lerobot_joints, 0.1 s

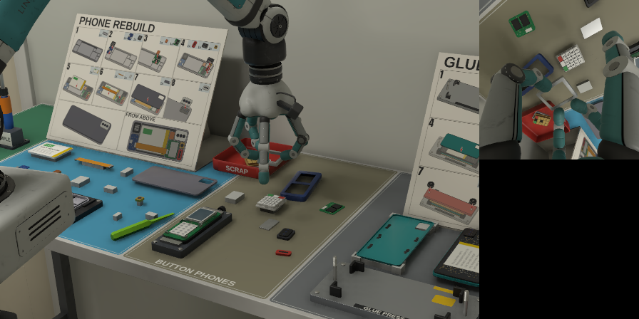R joints 26 38 93 -1 48 -111, 581 -256 83, 0 -1 -100, 9 100 -1, 39, tips 0 -30 133, 94 -30 143, 16 21 133, -16 21 133, -93 -30 143. Torso joints 652. Base. Camera -682 -700 644, 86 34 -39, 35 -93 -4
{"j1.pos": 26.0, "j2.pos": 37.9, "j3.pos": 93.5, "j4.pos": -0.8, "j5.pos": 48.0, "j6.pos": -110.6, "grip.pos": 25, "thumb_x.pos": 0.0, "thumb_y.pos": -30.3, "thumb_z.pos": 133.4, "index_x.pos": 93.5, "index_y.pos": -30.4, "index_z.pos": 143.2, "middle_x.pos": 15.5, "middle_y.pos": 20.9, "middle_z.pos": 133.3, "ring_x.pos": -15.5, "ring_y.pos": 20.8, "ring_z.pos": 133.1, "little_x.pos": -93.3, "little_y.pos": -30.2, "little_z.pos": 143.4, "t1.pos": 652.3, "forward.pos": 0.0, "left.pos": 0.0, "turn_left.pos": 0.0}

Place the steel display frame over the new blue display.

{"j1.pos": 25.5, "j2.pos": 31.1, "j3.pos": 105.2, "j4.pos": -1.5, "j5.pos": 43.7, "j6.pos": -107.0, "grip.pos": 15, "thumb_x.pos": 0.0, "thumb_y.pos": -25.4, "thumb_z.pos": 131.0, "index_x.pos": 93.4, "index_y.pos": -30.4, "index_z.pos": 143.3, "middle_x.pos": 15.5, "middle_y.pos": 17.0, "middle_z.pos": 131.9, "ring_x.pos": -15.3, "ring_y.pos": 16.0, "ring_z.pos": 131.1, "little_x.pos": -93.2, "little_y.pos": -30.1, "little_z.pos": 143.5, "t1.pos": 652.3, "forward.pos": -0.2, "left.pos": -0.2, "turn_left.pos": 0.0}
